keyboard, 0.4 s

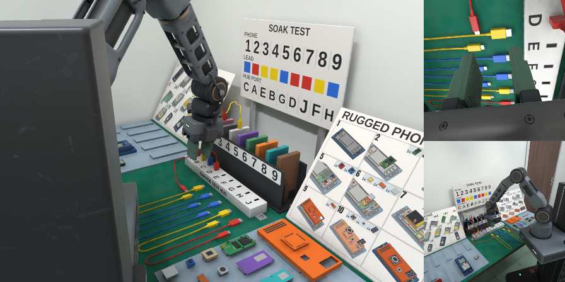R -36 395 840, -16 99 3, 82 11 55, 32. Base. Camera 1307, 0 39 92, 100 0 0

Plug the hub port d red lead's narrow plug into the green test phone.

> a17 f5 s9 k14 q3 l8
